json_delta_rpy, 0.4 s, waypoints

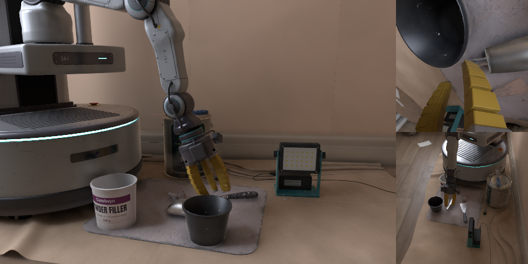R 538 182 74, 38 14 -91, -88 -23 -40, 41. Camera 1031 -414 402, -66 72 -21, 73 68 -1

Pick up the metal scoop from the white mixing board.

{"arm": {"position": {"x": 11.7, "y": -1.7, "z": -54.0}, "rotation": {"roll": -1.4, "pitch": -0.5, "yaw": 3.2}, "grip": 0.40}}
